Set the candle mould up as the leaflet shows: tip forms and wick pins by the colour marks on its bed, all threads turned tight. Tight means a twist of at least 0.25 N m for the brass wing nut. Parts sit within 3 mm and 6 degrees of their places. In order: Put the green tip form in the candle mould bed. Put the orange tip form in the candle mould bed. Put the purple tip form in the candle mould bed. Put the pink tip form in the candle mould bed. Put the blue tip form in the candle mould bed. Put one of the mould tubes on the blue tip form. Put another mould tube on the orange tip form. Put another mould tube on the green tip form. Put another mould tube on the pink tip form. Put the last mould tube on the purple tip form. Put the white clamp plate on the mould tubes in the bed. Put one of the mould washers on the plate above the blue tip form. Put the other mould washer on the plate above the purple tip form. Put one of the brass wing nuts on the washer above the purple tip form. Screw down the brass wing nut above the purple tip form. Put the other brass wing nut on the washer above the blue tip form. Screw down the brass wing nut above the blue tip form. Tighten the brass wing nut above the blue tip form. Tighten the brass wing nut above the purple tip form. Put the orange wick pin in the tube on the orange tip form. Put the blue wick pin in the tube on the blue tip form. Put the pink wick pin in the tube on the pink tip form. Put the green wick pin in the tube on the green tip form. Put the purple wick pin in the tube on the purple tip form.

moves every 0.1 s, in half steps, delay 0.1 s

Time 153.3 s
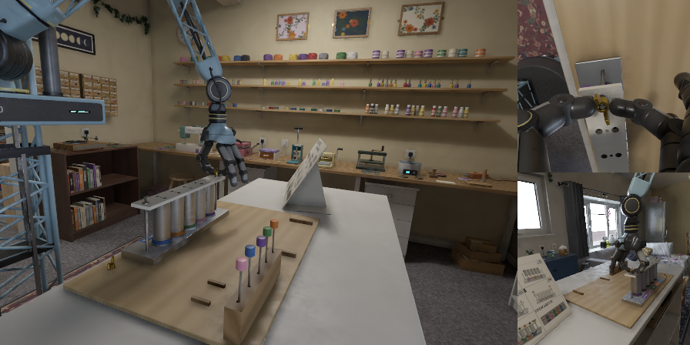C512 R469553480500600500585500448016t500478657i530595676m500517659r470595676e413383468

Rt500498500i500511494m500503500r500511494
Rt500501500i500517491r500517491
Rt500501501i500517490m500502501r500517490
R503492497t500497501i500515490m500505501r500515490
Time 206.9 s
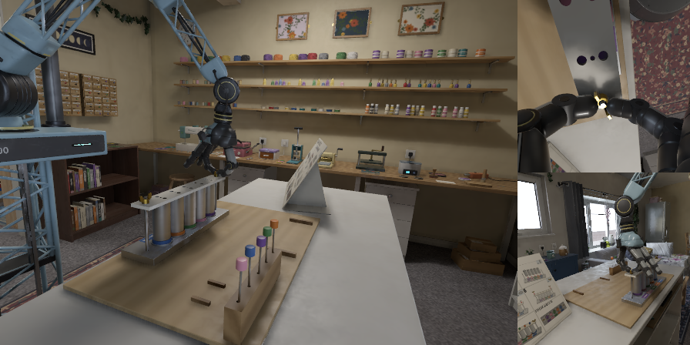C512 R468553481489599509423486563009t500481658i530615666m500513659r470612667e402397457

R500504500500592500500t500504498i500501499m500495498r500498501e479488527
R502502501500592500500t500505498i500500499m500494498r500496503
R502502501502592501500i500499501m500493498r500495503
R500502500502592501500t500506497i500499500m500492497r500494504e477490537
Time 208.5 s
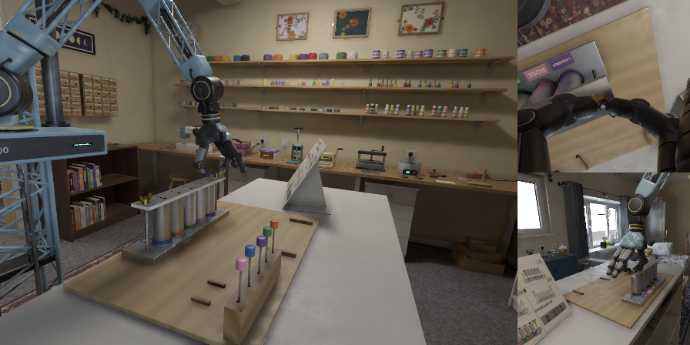C512 R469553481510599510574486566010t500481658i530608670m500514660r470595676e391393476

hold
R500504500
hold
R500504500499508502500
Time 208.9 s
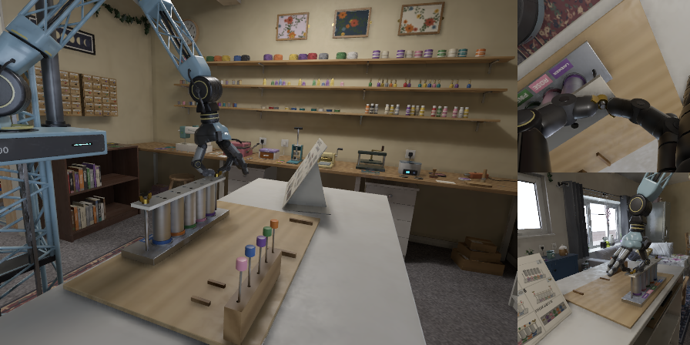C512 R469553481512599508584486553010t500481658i530608670m500514660r470595676e389393480

R500504500499538502500
R500504500500570500500
R499504502500568500500
R499502502500538500500
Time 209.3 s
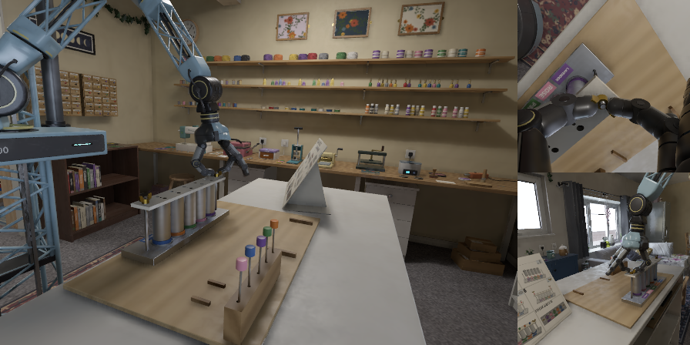C512 R469553481513599505594486531010t500481658i530608670m500514660r470595676e388394485

hold
hold
hold
hold
R499504502499540502500t500509495m500487494e488516547
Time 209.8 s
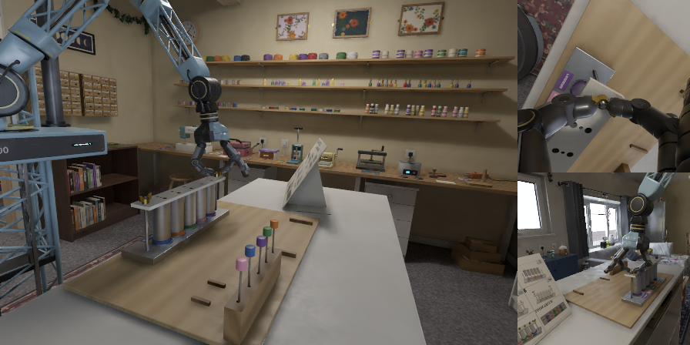C512 R469553481514599503597486517010t500481658i530608670m500514660r470595676e386395489

R499504502499574502500t500510494m500486493
R499504502499564502500
R499504502500530500500m500485493
hold
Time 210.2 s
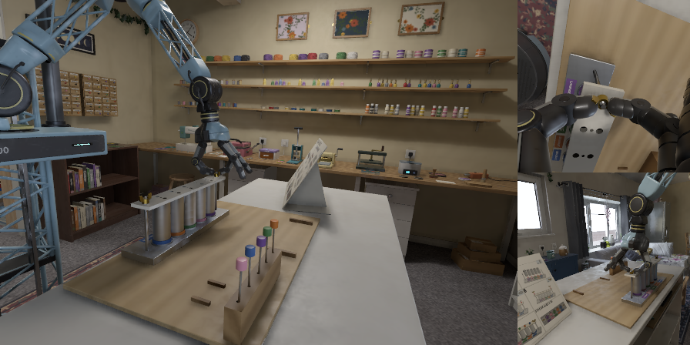C512 R469553480514599498598486484011t500481658i530608670m500515660r470595676e384398498

hold
R499504502499538502500
R498504501499566502500e483534572
R497504503499552502500
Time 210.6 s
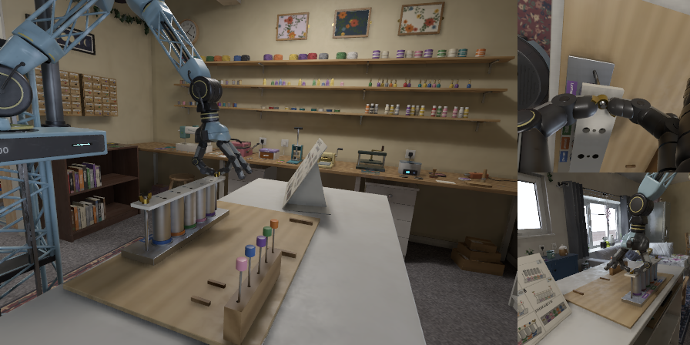C512 R469553480514599497595486473011t500481658i530608670m500515660r470595676e383399501

hold
hold
hold
R499504502499534502500t500513492m500480489
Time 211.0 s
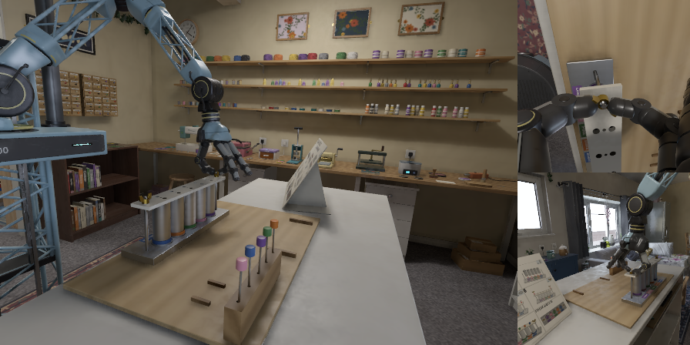C512 R469553480513599494588486455011t500481658i530608670m500515660r470595676e381402507

R499504502499558502500m500479488
R499504502499548502500e492532550
hold
hold
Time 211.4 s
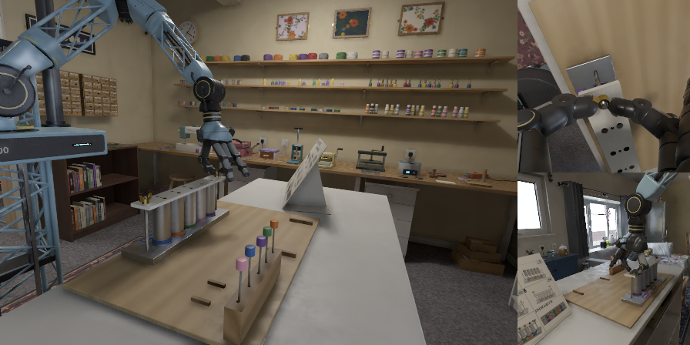C512 R469553480511599491575485436012t500481658i530608670m500517661r470595676e380406514

R498506499499476502500t500510494m500483491
R498506499499442502500t500504498m500494497
R501502498499430502500t500499500m500501500e515466436
R500494500499432502500t500498501
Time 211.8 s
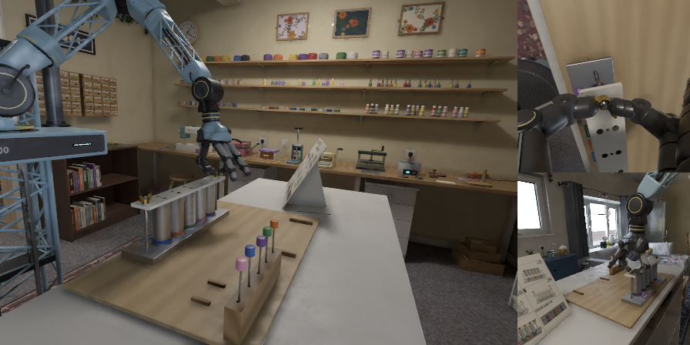C512 R469553480513599493587485454009t500482657i530608670m500515660r470595676e381402507

R498476499499444502500t500497501m500504502
R499460496500458500500t500496501i500505496m500505501r500510495
R499468498502478501500t500496500i500507495m500504500r500519489
Ri500513490r500520488
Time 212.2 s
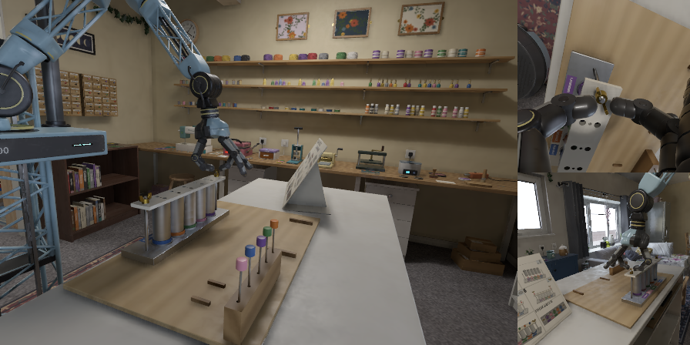C512 R469548480514599499599486495015t500480658i530608670m500518661r470597675e381395495

Rr500518488
Ri500509493r500511492
R501498496i500505496r500507494
R502482492t500496500i500505496m500504500r500504497
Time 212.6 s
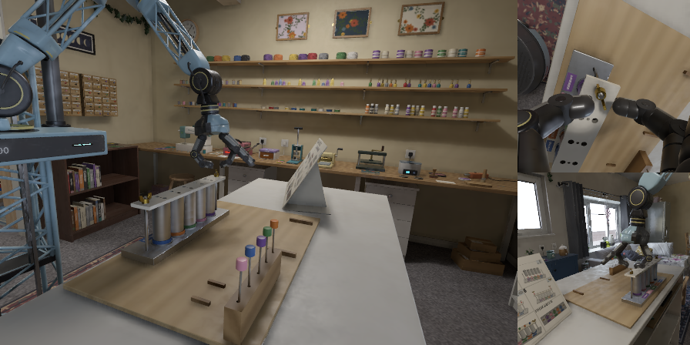C512 R469547481514599500599486497020t500477658i530620661m500521661r470620661e381394494

R509468484e485490495
R523476450499506502500
R541498418499510504500
R553512399501510504500
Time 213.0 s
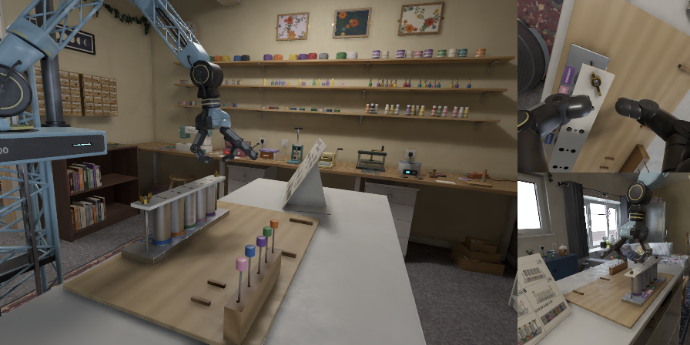C512 R471541476513599499599487496027t500474658i530624658m500524661r470624657e380393493

R551512396501510504500
R547510397501510504500e563528471
R550510400501510504500r500500499
R553512399501510504500
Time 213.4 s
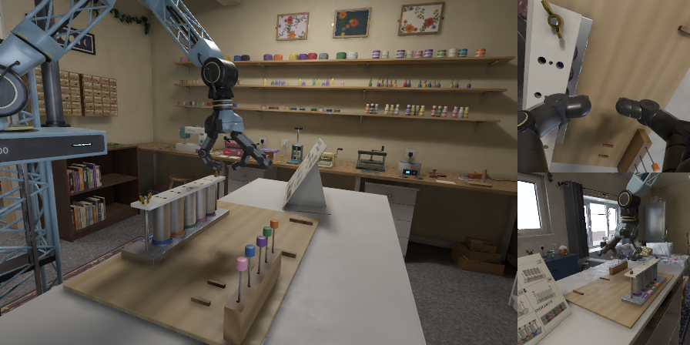C512 R482543454509600499599491488028t500473658i530625657m500524661r470624657e394398486

R551510396499512502500r500501499
R550510396499512502500
R548510400501510504500e560542459
R549512398501510504500e561546457
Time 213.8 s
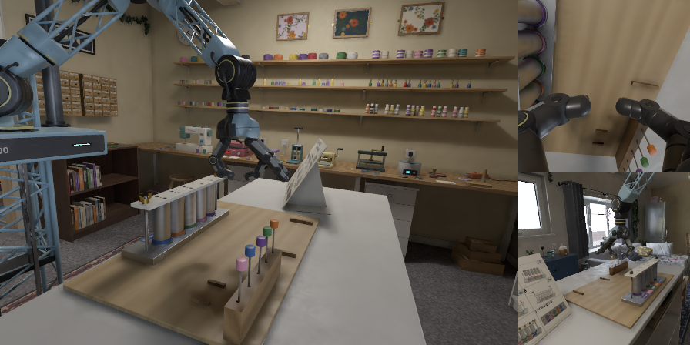C512 R493545433506600499598494480028t500473658i530625657m500524661r470625656e407406477

R551512398501510502500e558546451
R549510398501512502500
R549510398501512502500
R551510398499510502500
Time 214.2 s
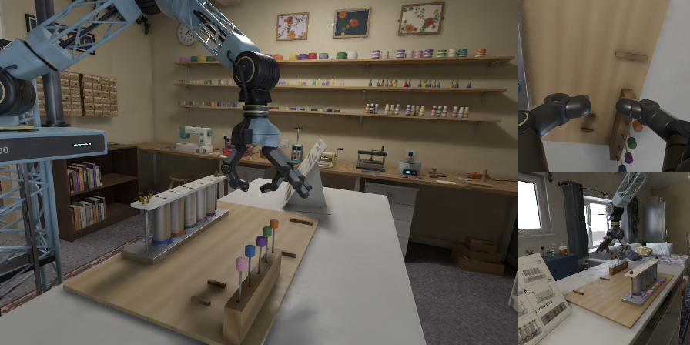C512 R503547411502600500596498472028t500473658i530625657m500524661r470625657e420416466

R547512403499510502500
R533522431e536548454
R520530460500504500500e526538474
R508522486
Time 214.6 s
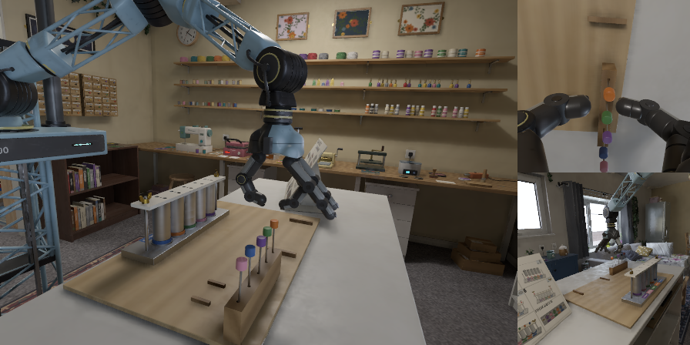C512 R513550392499600500594501465028t500473658i530625657m500524661r470625657e431428454

hold
R498502501501500498500
R499500502
R500504500
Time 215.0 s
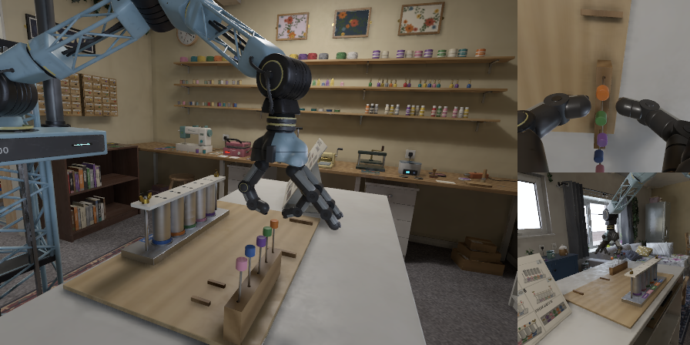C512 R514553390500600500594500465028t500473658i530625657m500524661r470625657e432430452

R500516500
R498530501t500502500m500498499
R499536502t500506500m500494499
R500534500t500509500m500491500
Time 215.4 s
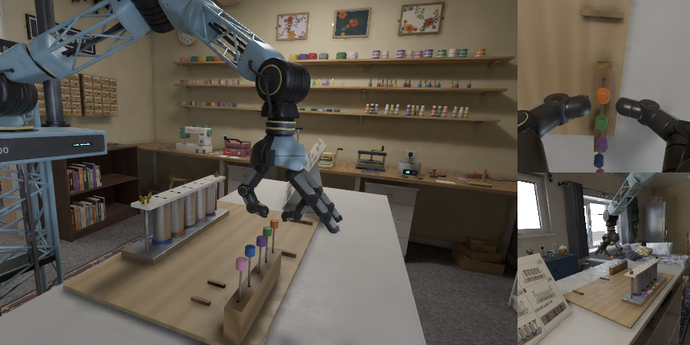C512 R514556390500600500594500465027t500473658i530625657m500524660r470625657e433431452

R498522499t500510500m500495500
Rt500503500m500495500
Rt500497499m500497498r500499501
Rt500499498i500496503m500492496r500495505
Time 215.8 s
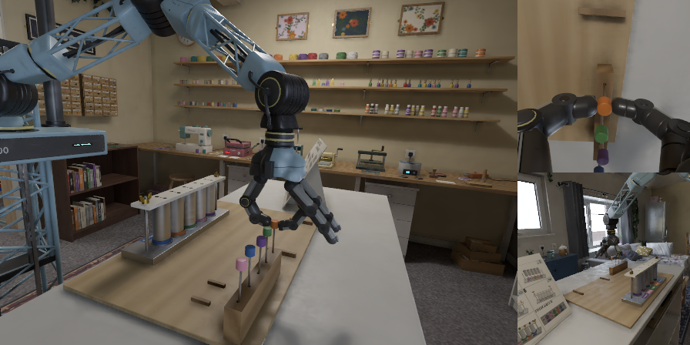C512 R514560390500600500594500465014t500481658i530625657m500518661r470625657e434433452

Rt500503496i500493506m500489494r500493506
Rt500505497i500493506r500493506
Rt500507497i500492506m500490495r500492506
Ri500492506m500490496r500492506
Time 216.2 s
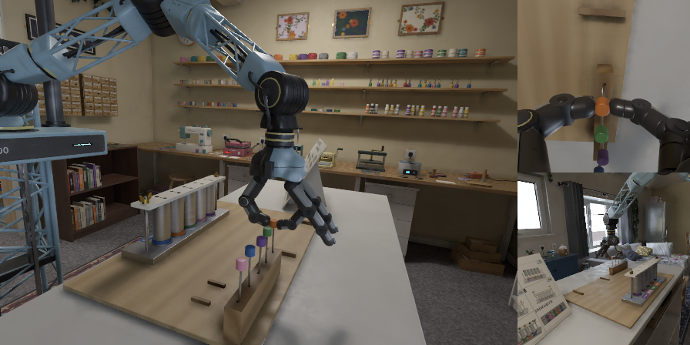C512 R514561390500600500594500465013t500479657i530619662m500515659r470619662e434433452

R500498500i500492506r500492506
R500482500i500492505r500492505
R500460500i500492505r500492505
R498436499i500493504r500494504e483470509
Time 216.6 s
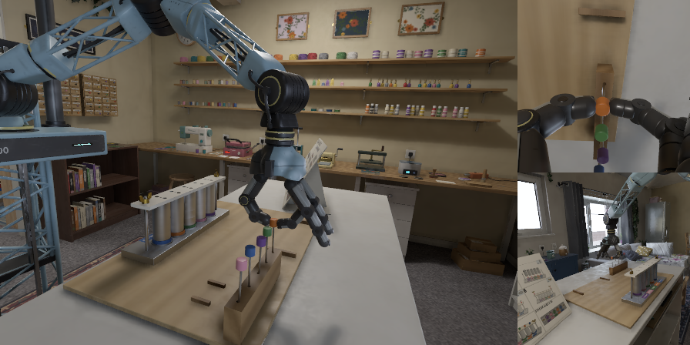C512 R514559390500600500594500465012t500480657i530609669m500515659r470609669e433433452

R496422501i500493504r500494504e478464512
R481424513e468452518
R462434524i500496502r500499500e457444525
R437450538e447436537
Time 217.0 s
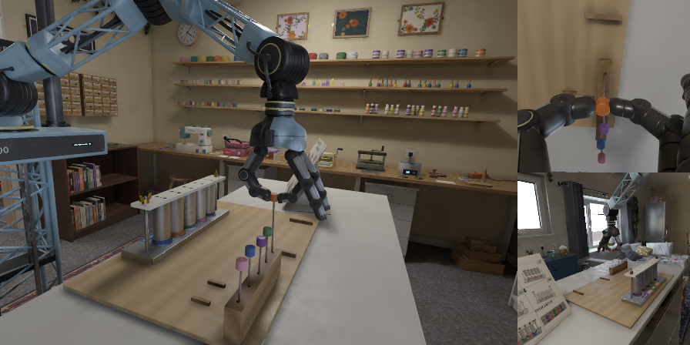C512 R512544391500600500594500465012t500480657i530601674m500515660r470602674e428424454

R421464550i500497501r500501499
R411472553m500489495r500497501
R411474553i500497501r500496502
R411474555e426438539
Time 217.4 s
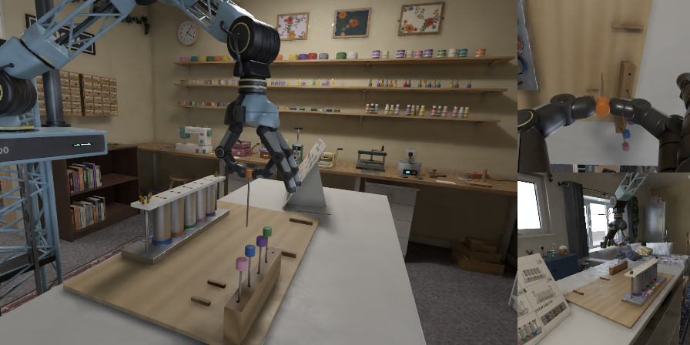C512 R497535400501600500594499465012t500480657i530597675m500515660r470601674e415409462

R411472555i500498501r500496502e424442538
R411472555e420442531
R411472553e416444523
R411472555e411446518
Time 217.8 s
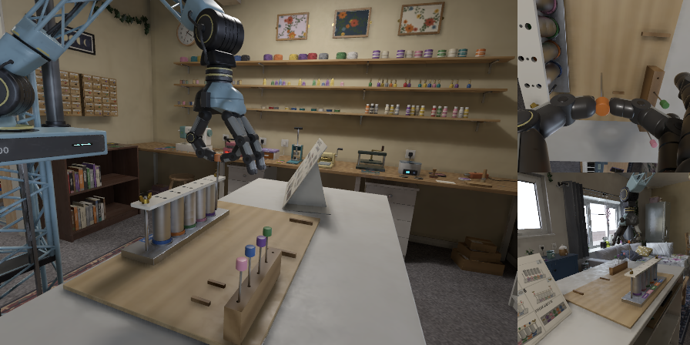C512 R478528412501600500594499465012t500480657i530595676m500515660r470596676e398396469

R413472556e409448513
R413474556e406452508
R418478551e408458500
R439496538e440474497
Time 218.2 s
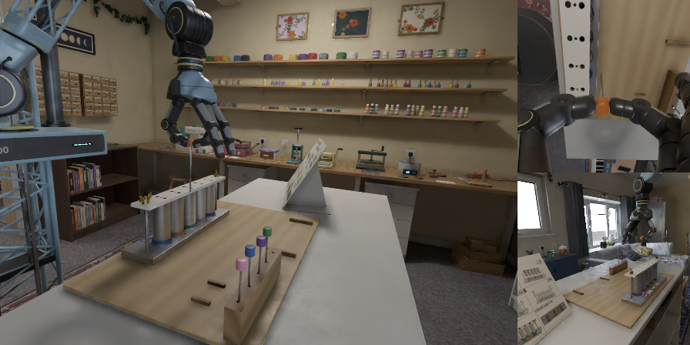C512 R459522424501600500594499465012t500480657i530595677m500515660r470596676e378384471

R465512521e475490501
R487516509
hold
hold
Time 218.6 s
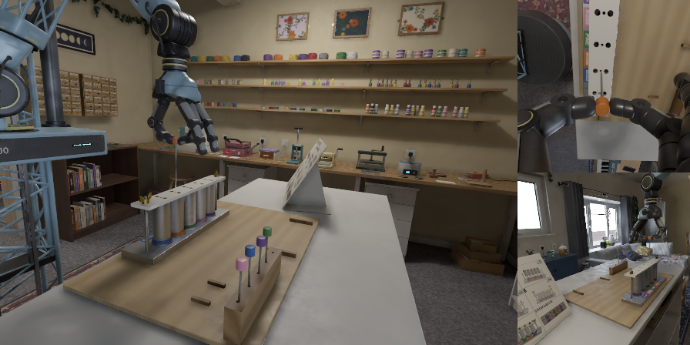C512 R450522429500600500594499465012t500480657i530594677m500515660r470596676e369381471

hold
R499510502
R499516502
R500514500
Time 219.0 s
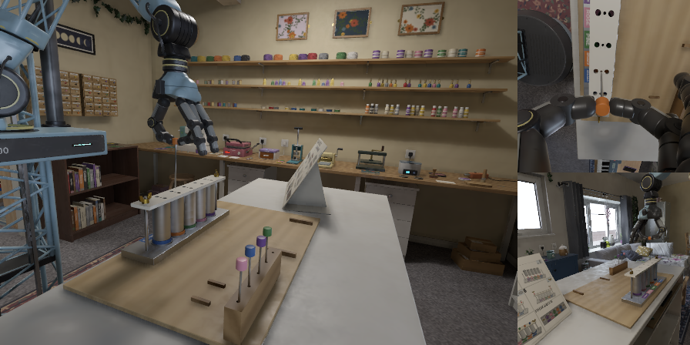C512 R450523429500600500594500465012t500480657i530594677m500515660r470596676e370381471

R501512498
R499512498
R497512497
R499512498
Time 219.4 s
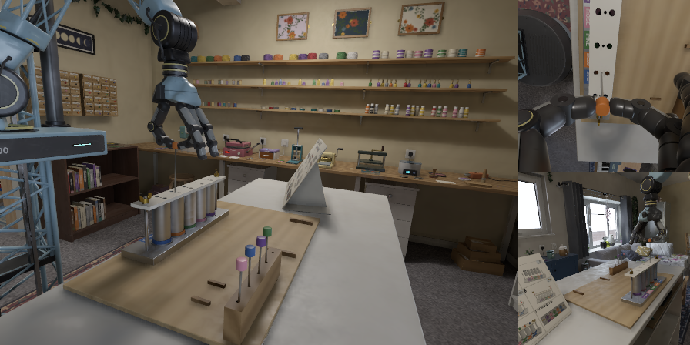C512 R450525429500600500594500465012t500480657i530594677m500515660r470596676e372382472

R498512499
R500508500
hold
hold
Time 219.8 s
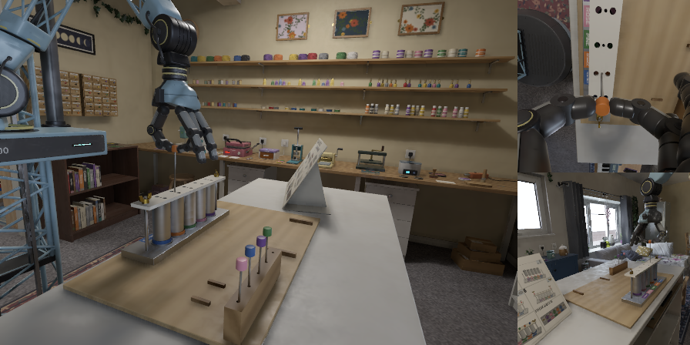C512 R449527429500600500594500465012t500480657i530594677m500515660r470596676e373382472

hold
R498524499
R497548497502500499500
R499574498503500497500
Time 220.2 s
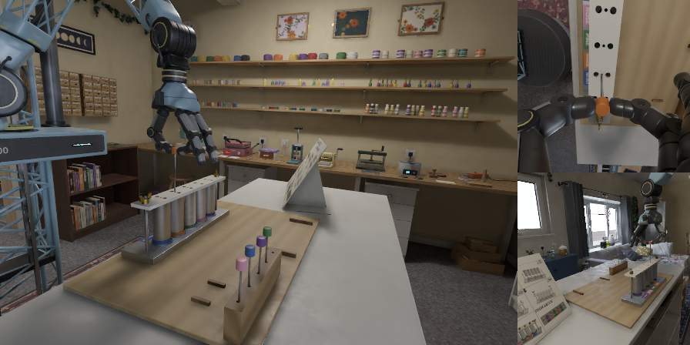C512 R449530429500600500594500465012t500480657i530594677m500515660r470596676e374383472

R497590497504500495500e559528497
R497590497
R498578499
R500558500
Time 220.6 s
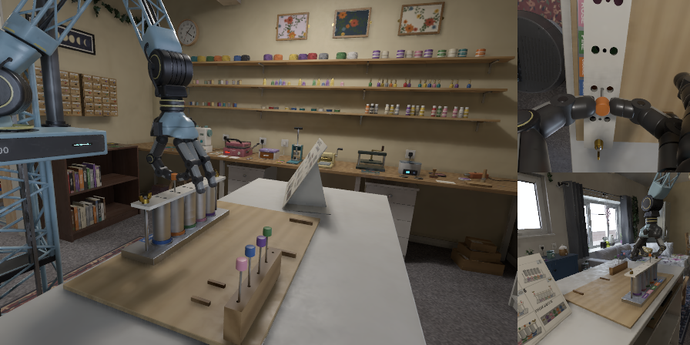C512 R449548429502600502594499465012t500480657i530594677m500515660r470596676e386389472

R498538499
R498518499
hold
Rt500506498m500491495r500499500
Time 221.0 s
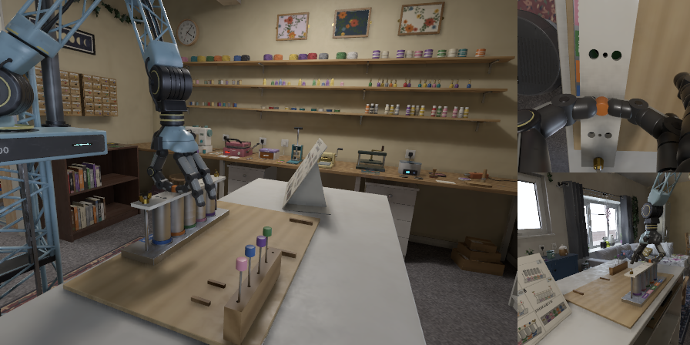C512 R449555429502600502594499465006t500482656i530594677m500511658r470596676e393392470

R500502500m500492496
Rt500504499m500494498
Rt500501499m500498499r500501500
R500500500t500499500m500500499
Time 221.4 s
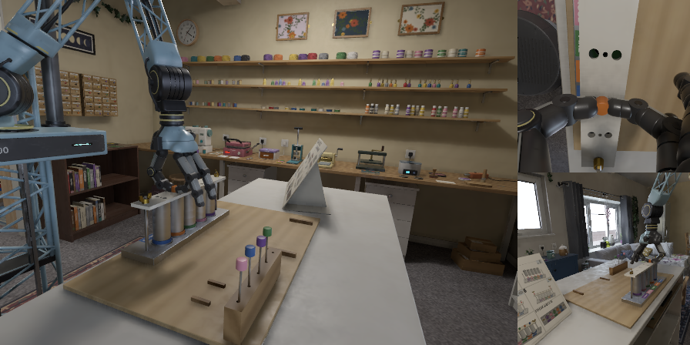C512 R449554429502600502594499465007t500482657i530594677m500512659r470595676e393392470

hold
Rt500499499m500499499
Rt500499499m500499499
Rt500497500m500501499
Rt500493501i500510495m500508499r500509495
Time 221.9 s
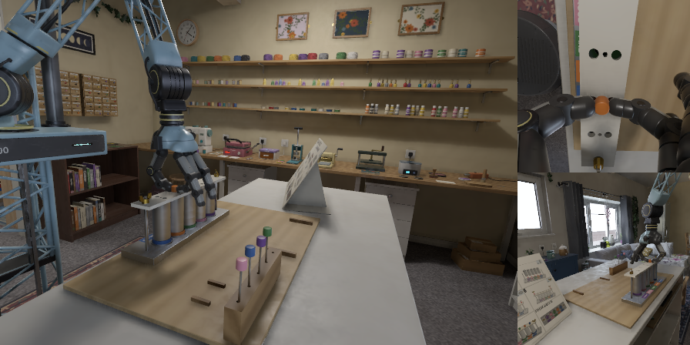C512 R449554429502600502594499465013t500478657i530594677m500515659r470596676e393392470

Rt500491501i500517491m500512500r500516491
Rt500492501i500517490r500520487
Rt500495501i500516489m500504501r500516489
R500496500i500514489r500513490
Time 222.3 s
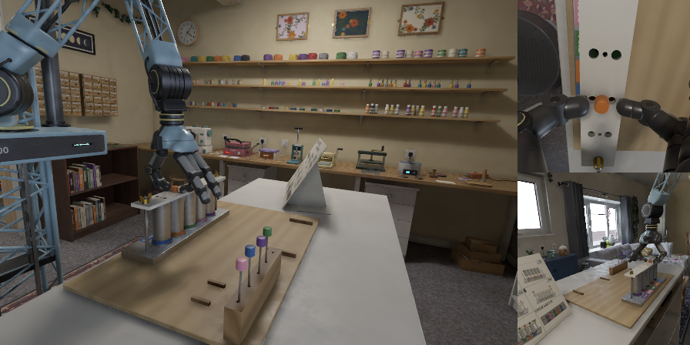C512 R449554429502600502594499465031t500471657i530611668m500526659r470613666e393392470

R501480498i500511491r500509493
R505464489t500501500
R522460467t500503500
R541468445t500504500i500502499r500501499e513506491
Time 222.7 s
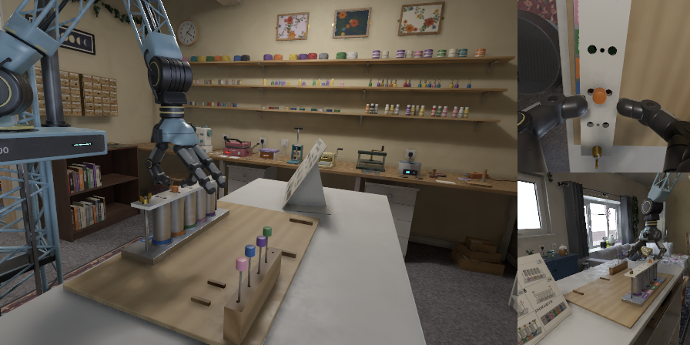C512 R450549427503600502594498465032t500470658i530623658m500525660r470624658e390390470

R556486429
R561500420498500501500
R562506416
R562508416
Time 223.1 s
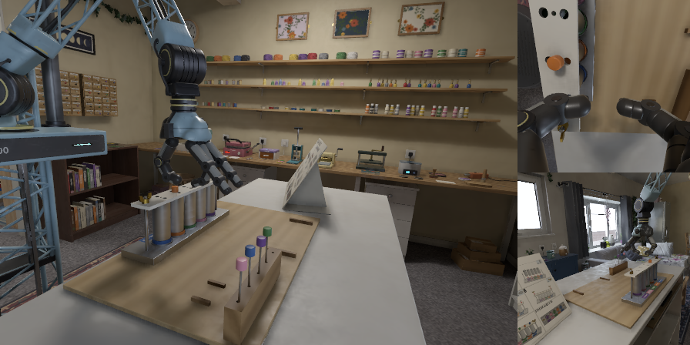C512 R461546412501600501594499465029t500473658i530625657m500525660r470625657e397394466

R562508416500500500500e558542465
R562508418e558546467
R564508419498500499500
R562506418
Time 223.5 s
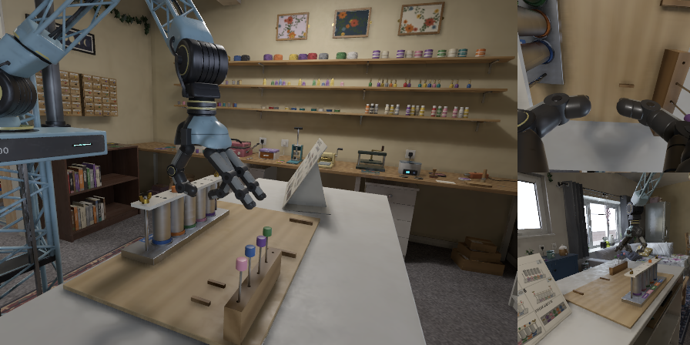C512 R475547394500600502594500465029t500473658i530625657m500525660r470625657e410404458

R560506418
R562508418
R562508418498500499500e548554452
R562506418e545556453
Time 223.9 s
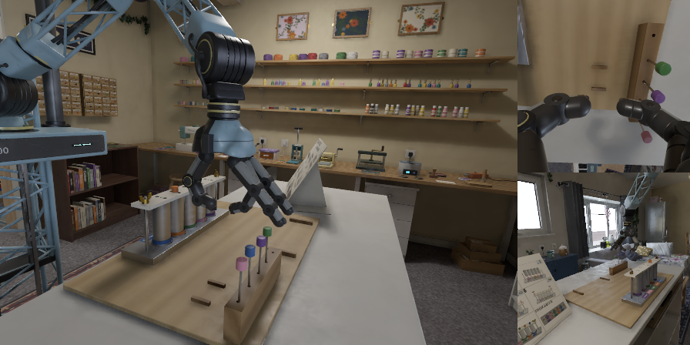C512 R488548377500600501594500465029t500473658i530625657m500525660r470625657e420414448

R561506420e541556447
R553510426
R536522450
R519528477
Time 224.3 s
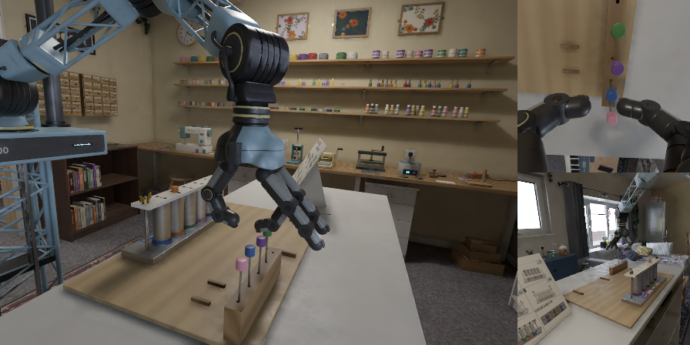C512 R500550360499600501594501465029t500473658i530625657m500525660r470625657e430426437

R508518494
R501506498498500499500
hold
hold
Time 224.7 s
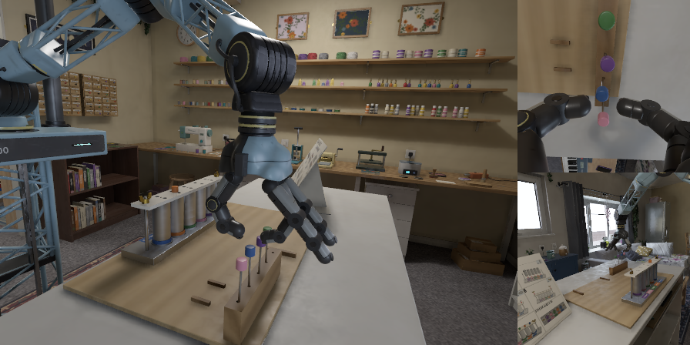C512 R502553359500600500594500465029t500473658i530625657m500525660r470625657e432430434

R500516500
R498532499m500499500
R496538499t500504500m500495500
R498534499t500507500m500492500
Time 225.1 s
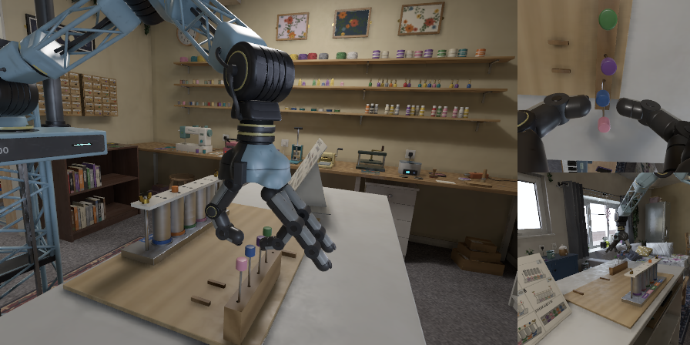C512 R502557359500600500594500465028t500473658i530625657m500525660r470625657e433431434

R498520499t500510500m500490501
R500510500t500500499m500499499r500499501
Rt500502498i500497503m500496497r500495504
Rt500504497i500493506m500492495r500493506
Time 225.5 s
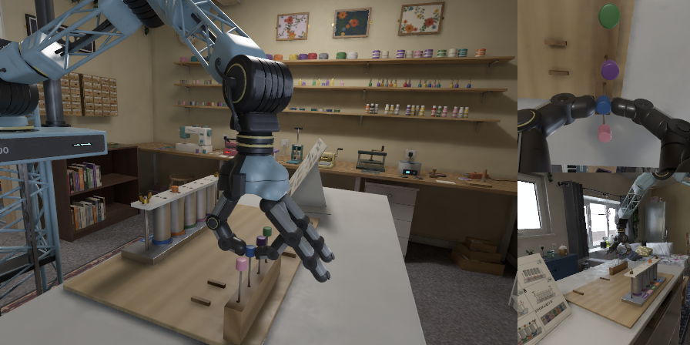C512 R501560359500600500594500465016t500479658i530625657m500518660r470624657e434433433

Rt500506497i500492507m500490495r500492506
Rt500506497i500492506m500491496r500492506
Rt500506498i500492506r500492506
Ri500492506m500491497r500492505
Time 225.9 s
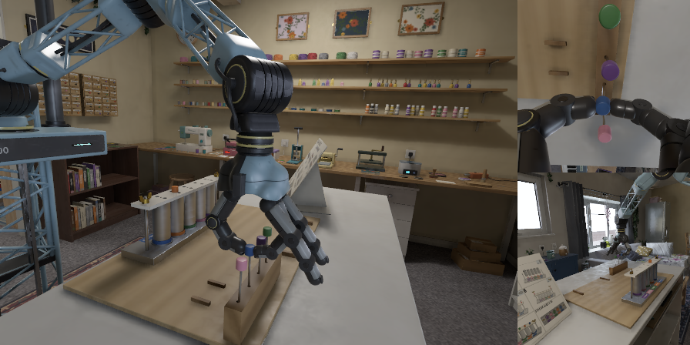C512 R501560359500600500594500465012t500480657i530615665m500516658r470615665e434433433

R500498500t500506498i500492505r500492505
R500480500t500506497i500493504m500490496r500492505
R500456500t500507497i500496502r500492505e489480509
R498432499i500494503r500492505e482468511
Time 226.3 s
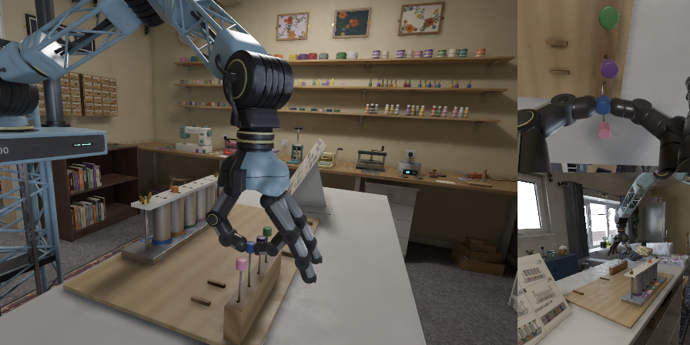C512 R502557359500600500594500465012t500480657i530606671m500516659r470605671e433432433

R495418503i500494503r500493503e475458514
R478424518i500494503e468448524
R458438542i500495503r500497501e460438538
R440454562i500495502m500489495r500498501e449430552
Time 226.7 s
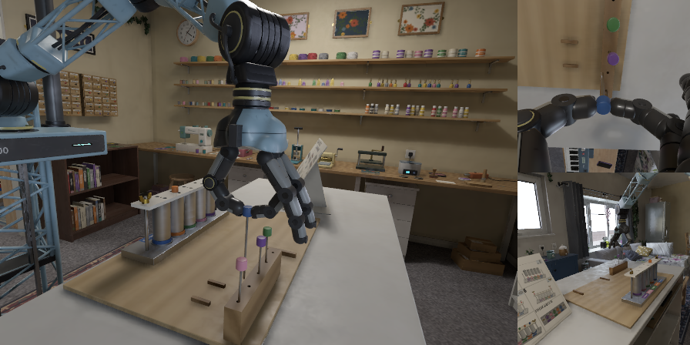C512 R498542361500600500594500465012t500481657i530600674m500516659r470597675e428424437

R428466573e444428556
R423474575e439432557
R423474577e434434555
R422472579e430438552
